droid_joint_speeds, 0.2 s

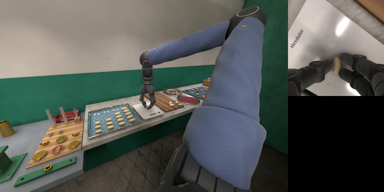R joints 12 130 -17 121 -67 32 -66, 455 -654 43, 0 0 -100, -100 -5 0, 10, tips 0 -17 177, 15 15 178, -15 16 178. Torso joints 373. Base. Head -56 22. Camera 104 -84 406, 51 -77 -38, -83 -56 0

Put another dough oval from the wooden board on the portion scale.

[0.00, 0.00, 0.00, 0.00, 0.00, 0.00, 0.00, 0.89, 0.000, -0.018, 0.002, 0.000, 0.017, 0.002, 0.000, 0.017, 0.002, 0.000, 0.000, 0.000, 0.00, 0.00, 0.00]
